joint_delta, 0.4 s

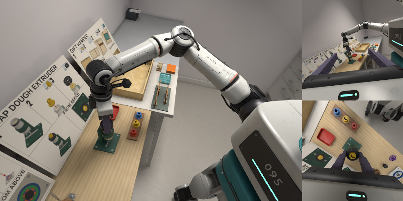R joints -61 136 55 79 -67 81 -160, 534 -328 148, 0 0 -100, -12 99 0, 50. L joints 11 61 8 136 129 -49 138, 347 101 348, 22 -97 -7, -97 -21 -10, 128. Torso joints 367. Base. Camera 497 73 721, -21 -65 -73, -98 19 12

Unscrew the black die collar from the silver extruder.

R500500500499500501499513 B500500500
